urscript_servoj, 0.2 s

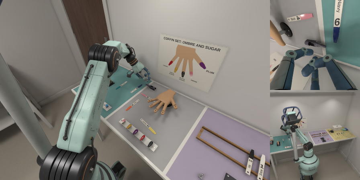R joints -33 46 61 -41 76 -5, 573 213 910, 22 -53 -82, 65 71 -29, 21, tips 0 -14 141, -18 -11 97, -18 11 147. Torso joints 202. Base. Camera 22 -243 1449, 51 55 -66, 69 -72 -6
servoj([-0.5761, 0.8030, 1.0637, -0.7240, 1.3335, -0.0850])
rq_move(217)
set_thumb([0.000, -0.014, 0.141])
set_index([-0.018, -0.011, 0.097])
set_middle([-0.018, 0.011, 0.147])
set_torso([0.202])
set_base([0.000, 0.000, 0.0000])

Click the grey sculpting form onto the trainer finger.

servoj([-0.5768, 0.8011, 1.0572, -0.7227, 1.3416, -0.0903])
set_thumb([0.000, -0.013, 0.140])
set_middle([-0.019, 0.011, 0.147])
set_base([0.000, 0.000, -0.0002])
